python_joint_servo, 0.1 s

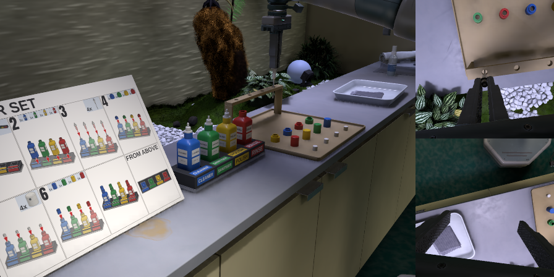R joints 115 52 -90 120 -67 99 -103, 481 -262 309, 0 0 -100, 14 99 0, 128. L joints 104 14 -106 65 -72 84 -118, 736 86 193, 0 0 -100, -25 97 0, 11. Torso joints 616. Base. Camera -354 1265 458, 74 -60 -32, -63 -78 1
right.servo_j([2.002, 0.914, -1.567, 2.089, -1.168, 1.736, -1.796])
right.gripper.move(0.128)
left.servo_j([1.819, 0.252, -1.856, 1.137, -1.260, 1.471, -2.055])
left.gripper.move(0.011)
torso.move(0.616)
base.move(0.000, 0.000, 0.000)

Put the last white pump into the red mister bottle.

left.servo_j([1.896, 0.245, -1.818, 1.092, -1.217, 1.572, -2.084])
left.gripper.move(0.000)
